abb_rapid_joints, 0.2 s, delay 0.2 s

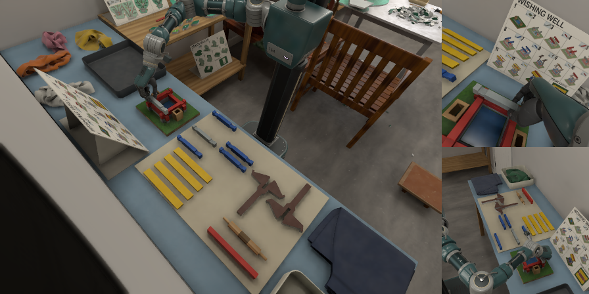R joints 72 68 -79 96 74 -48 36, 594 -285 98, -2 22 -97, 100 1 -2, 5, tips 15 32 124, 16 60 125, 7 44 72, -10 40 64, -22 40 57. Torso joints 637. Base. Camera 958 439 835, -44 -36 -82, -70 72 6
MoveAbsJ [72.3,67.9,-79.0,96.3,73.9,-48.2,35.5], vmax, fine, tool0;
g_MoveTo 5.2;
Set_thumb [15.3,31.8,124.4];
Set_index [15.5,60.0,125.4];
Set_middle [6.5,43.8,71.6];
Set_ring [-10.0,40.2,63.9];
Set_little [-21.6,39.8,57.2];
Set_torso [637.4];
Set_base [0.0,0.0,0.0];

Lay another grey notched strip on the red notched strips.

MoveAbsJ [70.7,67.4,-78.9,95.6,72.9,-47.0,35.8], vmax, fine, tool0;
g_MoveTo 2.1;
Set_thumb [15.7,34.2,124.0];
Set_index [15.4,57.8,124.8];
Set_middle [6.4,43.5,72.2];
Set_ring [-10.0,40.2,63.8];
Set_little [-21.3,39.9,57.1];
